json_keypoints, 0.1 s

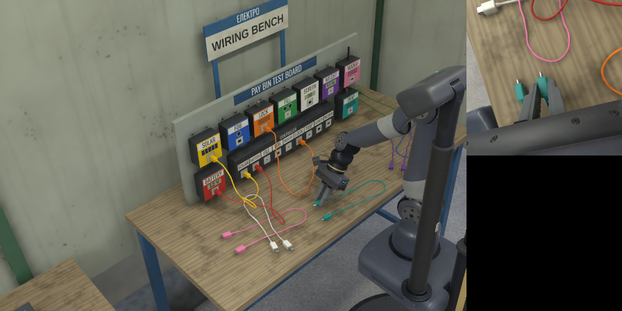R 344 154 44, 7 50 -87, 99 -12 1, 14. Base. Camera -602 1150 1242, 67 -46 -58, -62 -78 -8
{"arm": {"points": [335.6, 94.2, 148.3, 326.9, 155.7, 44.3, 360.4, 151.8, 44.7]}, "base": [0.0, 0.0, 0.000]}

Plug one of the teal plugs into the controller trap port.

{"arm": {"points": [345.3, 68.7, 191.1, 348.8, 129.2, 87.1, 368.4, 125.3, 87.4]}}
